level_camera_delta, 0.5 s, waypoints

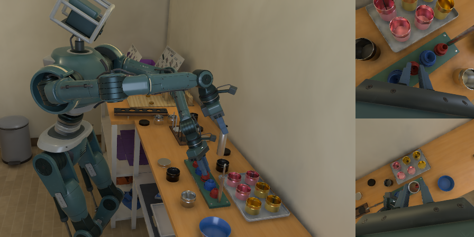R 216 505 1053, 50 87 0, 2 -1 -100, 27. L 194 771 1171, 45 86 -24, -49 1 -87, 20. Base. Camera 830, 4 41 91, 100 -9 0

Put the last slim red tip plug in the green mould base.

R500500500500500500474 L500523501500501500481
